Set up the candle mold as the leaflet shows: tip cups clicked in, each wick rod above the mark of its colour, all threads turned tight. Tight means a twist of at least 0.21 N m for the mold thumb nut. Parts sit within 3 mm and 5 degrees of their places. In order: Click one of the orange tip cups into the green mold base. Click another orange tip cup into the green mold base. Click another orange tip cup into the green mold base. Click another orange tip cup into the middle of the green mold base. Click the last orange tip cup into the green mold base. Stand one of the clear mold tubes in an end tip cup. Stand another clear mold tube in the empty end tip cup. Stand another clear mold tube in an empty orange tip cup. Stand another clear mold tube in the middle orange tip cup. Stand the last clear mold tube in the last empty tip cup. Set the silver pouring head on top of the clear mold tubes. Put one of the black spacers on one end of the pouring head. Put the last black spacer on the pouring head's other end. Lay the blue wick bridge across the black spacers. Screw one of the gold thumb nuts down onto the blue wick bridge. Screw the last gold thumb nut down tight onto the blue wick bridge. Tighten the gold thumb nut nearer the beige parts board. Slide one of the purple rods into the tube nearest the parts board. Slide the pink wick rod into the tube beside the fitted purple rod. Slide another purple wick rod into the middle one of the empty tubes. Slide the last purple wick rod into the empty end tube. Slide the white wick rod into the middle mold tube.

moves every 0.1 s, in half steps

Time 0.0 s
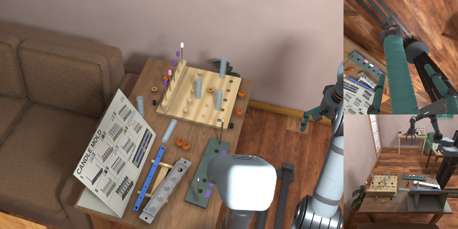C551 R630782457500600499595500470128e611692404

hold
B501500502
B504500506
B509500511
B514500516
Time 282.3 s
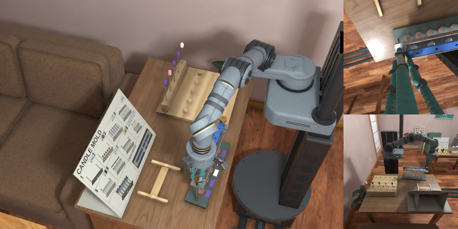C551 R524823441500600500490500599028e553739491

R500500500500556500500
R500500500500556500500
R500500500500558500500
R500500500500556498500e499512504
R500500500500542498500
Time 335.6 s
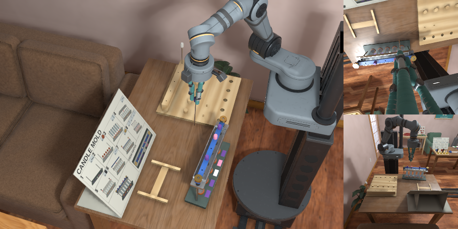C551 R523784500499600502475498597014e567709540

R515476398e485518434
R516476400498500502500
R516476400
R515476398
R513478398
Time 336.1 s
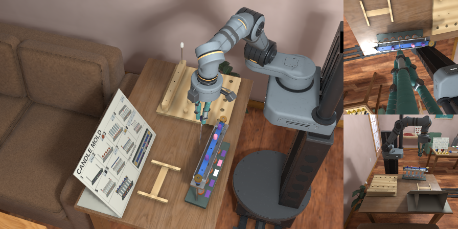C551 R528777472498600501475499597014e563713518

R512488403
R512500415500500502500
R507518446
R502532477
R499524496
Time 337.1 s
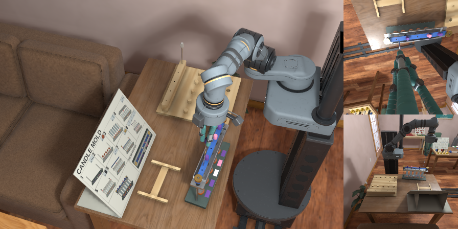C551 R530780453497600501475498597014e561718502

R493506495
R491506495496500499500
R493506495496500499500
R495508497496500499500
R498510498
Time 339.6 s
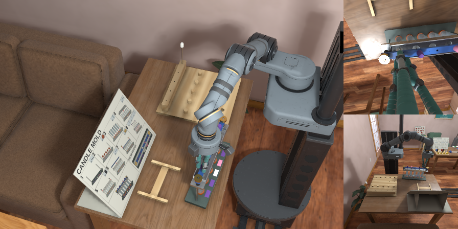C551 R529821452499600498476501597014e558735503

hold
hold
R500500500
R500504500
R500510500500498498500
R500512500
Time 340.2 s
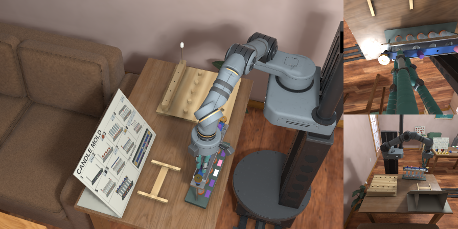C551 R529822452500600498475502597014e558736503

R500512500
hold
R502502500
hold
hold
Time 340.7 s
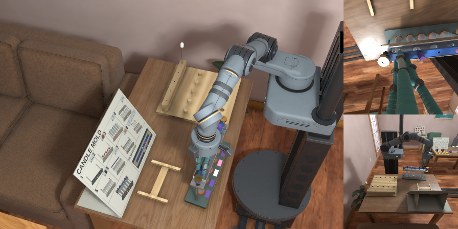C551 R529823452500600498475502597014e558736503

R500500500500500500510
hold
hold
hold
R500494500
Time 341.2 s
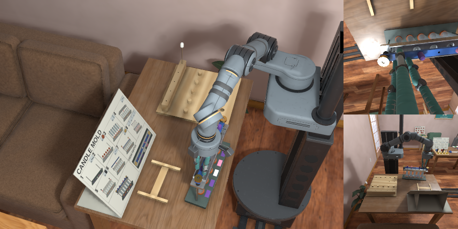C551 R529823452500600498475502597025e558736503

R500466502
R498444514500500500505
R495452554
R491476591e511470575
R490490607500498500500
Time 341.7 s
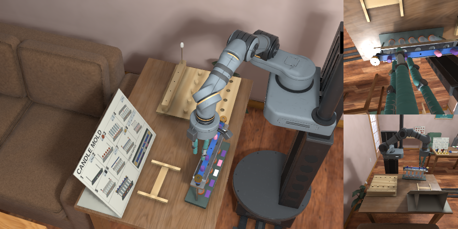C551 R527813466499600498475502597030e560729513

R490498607
R489502605
R491502605502498498500
R490500607
R490500607
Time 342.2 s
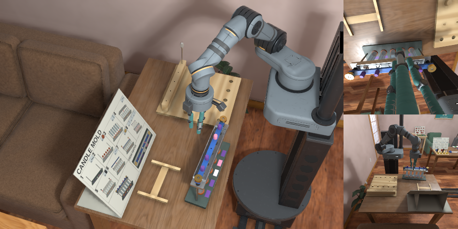C551 R524814495499600497473502596030e564722535

R492502607502500500500
R490502607
R488500608502498500500e514492558
R488500608e516494558
R490500607
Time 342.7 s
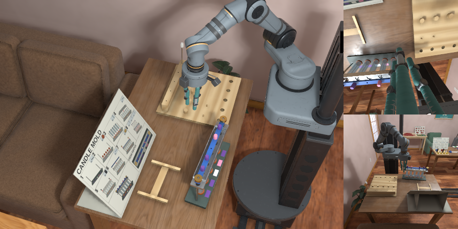C551 R522814525499600498472502596030e569718552

R490502607502500500500
R490502607
R490502609502498500500
R490500609
R490500607
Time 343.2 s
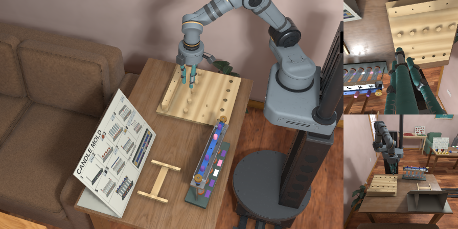C551 R519814555500600498471502596030e571716567

R490500607502500500500
R490500607
R490500607e500512549
R490502607504498499500
R490502607
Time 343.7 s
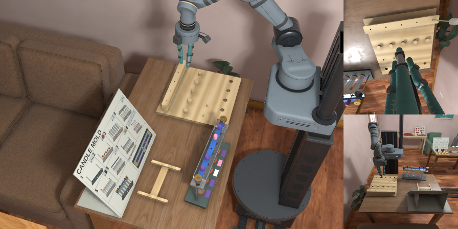C551 R516814585500600499469501595030e570718581

R489502605
R490502607
R490500607502498502500
R489500605
R490504597
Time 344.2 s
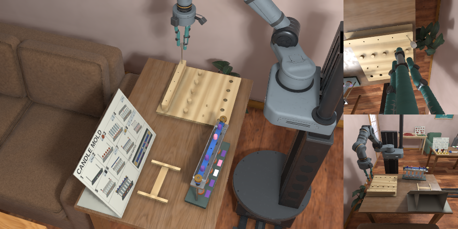C551 R513814614500600499469501595030e567722595

R494512570
R497518541
R499510516
R499502504
hold
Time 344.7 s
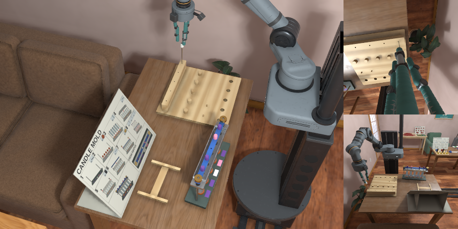C551 R512817622500600499469501595030e564726601

hold
R500516500
R500530500502500500500e496518503
R500532500
R500526502
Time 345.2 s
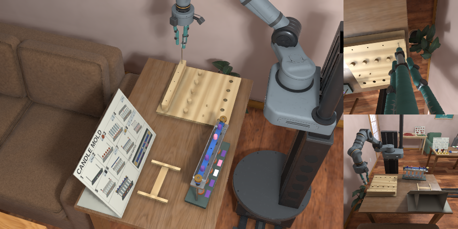C551 R512822622500600500469500595030e564728601

R500516500
hold
hold
R500500500500500500478
R500500500
hold
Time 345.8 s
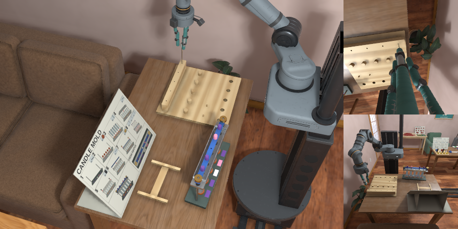C551 R512824622500600500468500595023e563729601

hold
hold
hold
hold
hold
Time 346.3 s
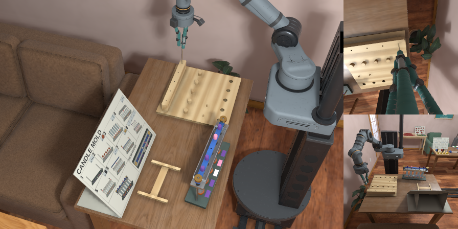C551 R512824622500600500469500595015e563729601

R500466500
R501434496
R506428475
R509438448
R515454418
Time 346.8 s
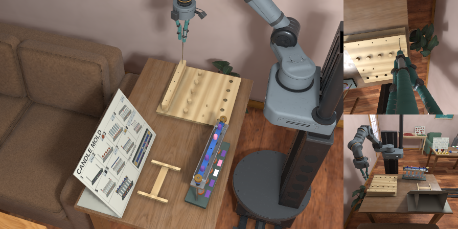C551 R513810617499600501469499595014e568721597

R518466402
R521472395
R521474395
R519474395498500500500
R519474395e523482458
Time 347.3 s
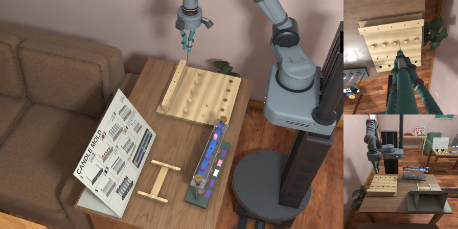C551 R519801589499600501469499595014e576712583

R521474393e519486458
R521472395e520486460
R519472395
R519474395
R521474395
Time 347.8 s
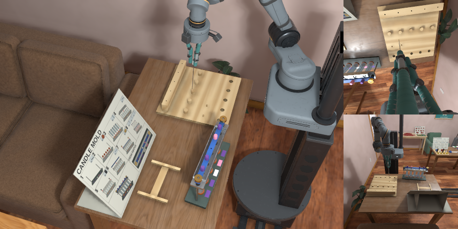C551 R524794560499600501469499595014e581708572

R521474395
R521474395
R519474395498502500500
R517472398
R519472397
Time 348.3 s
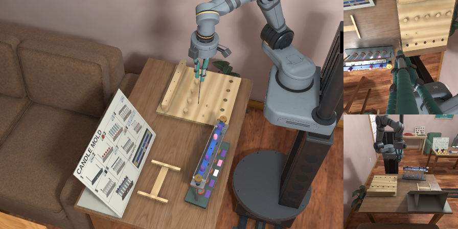C551 R530786531498600501470498595014e581706561

R521474395
R519476397
R519474397
R519474397500500500500e477514437
R519474397e477516433
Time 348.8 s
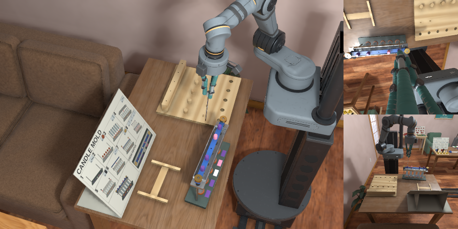C551 R535779503498600501470498595014e576708545

R521476397e478512431
R518484402e480514430
R515496410e482518432
R511516443
R504532477
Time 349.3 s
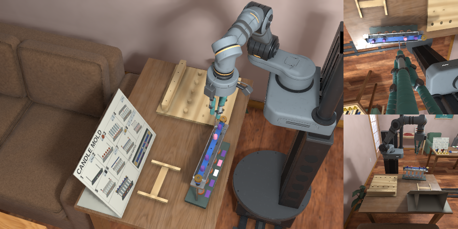C551 R540776478498600502470497595014e571712527

R501524496
R500508502
hold
hold
R498500500
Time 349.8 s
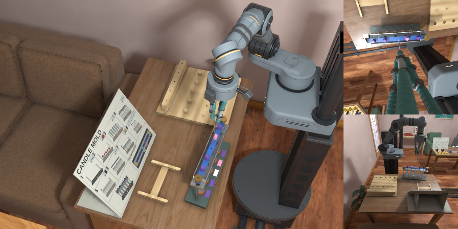C551 R540780478498600501470498595014e571713527

R496504499
R493506495498500498500
R493506495
R491506495496500499500
R493506495
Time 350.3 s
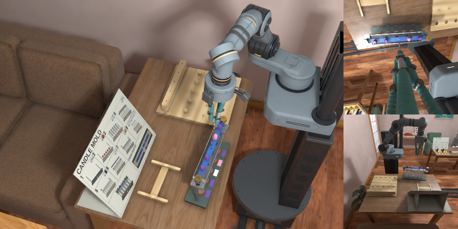C551 R538781477499600499470500595014e570713527

R495508497498500498500
R497510496
R498512498
R500512500
R500508502
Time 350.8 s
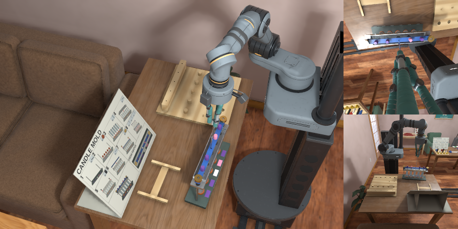C551 R538784476500600499470501595014e569714527

hold
R500500500
hold
hold
R500524500
R502548500
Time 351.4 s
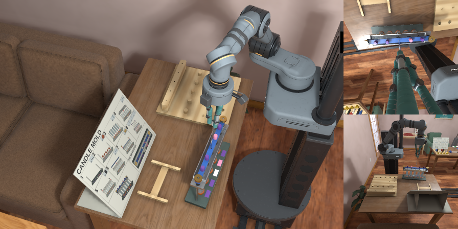C551 R538785476500600498470502595014e569715527

R500556500
R500554498
R500556500
R500556500
R502556500
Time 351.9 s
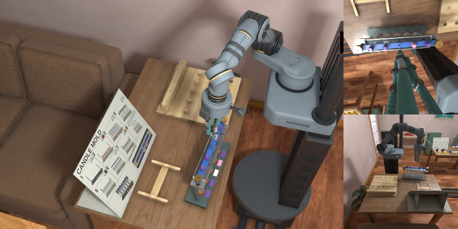C551 R538801476500600499470501595014e569720526

R502556498
R500556500e502526498
R500554500e501530496
R500550500
R500542500
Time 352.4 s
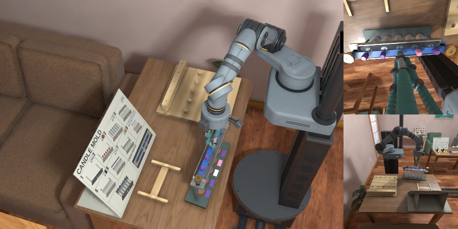C551 R538818476500600499470501595014e569727524

R500526500
R500506500
hold
hold
hold
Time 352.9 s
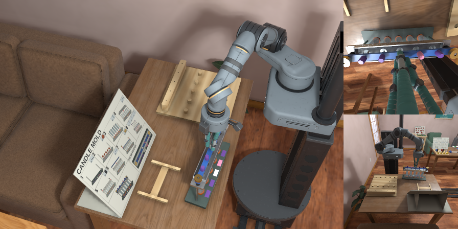C551 R538821476500600498470501595014e569728524

R500506500
R500510500
R500512500
R500510500498502500500
R500506500
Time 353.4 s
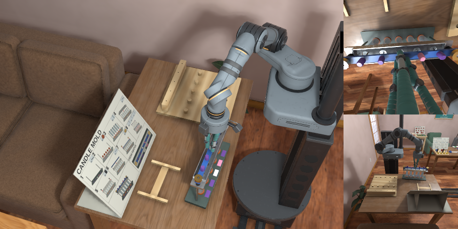C551 R538823476500600498471502596014e569729524

R500504500
hold
hold
R500502500
R500500500500500500511
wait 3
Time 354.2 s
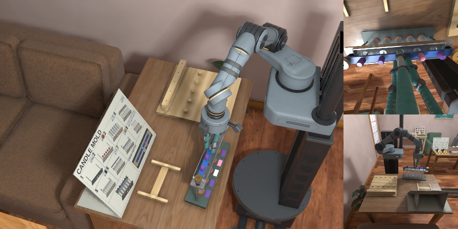C551 R538823476500600498471502596025e569729524

R500494500
R500472500
R502448502500500500525
R509430507
R518420511
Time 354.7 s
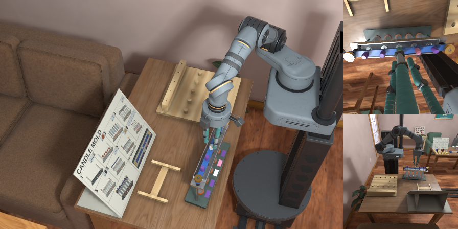C551 R539815476500600497471502596032e570724526

R529422517
R536432520
R529448517
R520466513
R511484506
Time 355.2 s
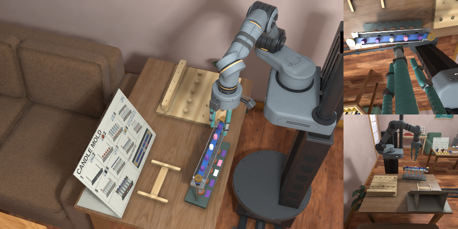C551 R546796481499600497471503596050e577715533

hold
R500500500
hold
R500500500
hold
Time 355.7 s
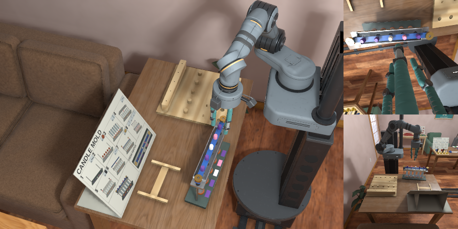C551 R547795481500600498471502596050e577714533

hold
hold
hold
hold
hold
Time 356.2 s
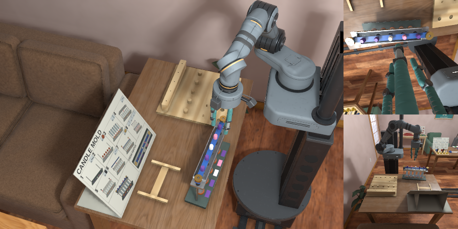C551 R547795481500600498471502596050e577714533

done
